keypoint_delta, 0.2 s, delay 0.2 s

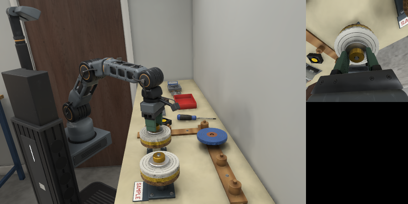R -24 398 809, -1 100 0, -44 0 -90, 46. Base. Camera 535, -3 35 94, 100 8 0

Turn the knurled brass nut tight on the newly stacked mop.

R501501501493500502506500496 B500500500
